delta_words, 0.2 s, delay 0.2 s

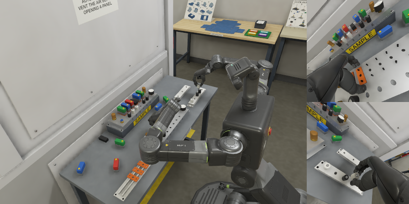R 274 861 1346, 0 100 1, -85 0 53, 13, tips 15 32 124, 24 60 125, 6 60 125, -10 43 56, -22 42 51. L -18 922 997, 1 100 1, 86 -1 -51, 65, tips 14 -7 124, 24 -86 126, 6 -86 125, -10 -43 56, -22 -42 51. Base. Camera 970, -3 60 80, 100 6 0

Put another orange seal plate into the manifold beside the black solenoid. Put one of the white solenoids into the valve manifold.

R left 56 up 5 near 88 tipaway 0 close 12t503524491i497486494m499488494r500500500l501499500 L left 7 up 43 near 17 open 7t501503500i500496500m501496500r500503509l501502507 B500500500
